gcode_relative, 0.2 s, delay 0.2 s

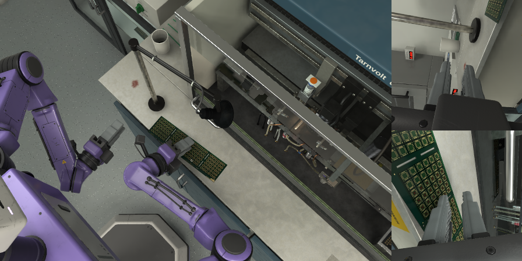R 478 50 24, 85 -2 -52, 52 -2 85, 19. L 364 238 53, 98 16 -10, -9 -2 -100, 19. Camera 289 -267 1173, 20 27 -94, 71 -71 -6

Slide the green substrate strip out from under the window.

T1 G91 G1 X-9.8 Y-1.2 Z-0.1 A-0.5 B-0.2 C-2.0 S19.3
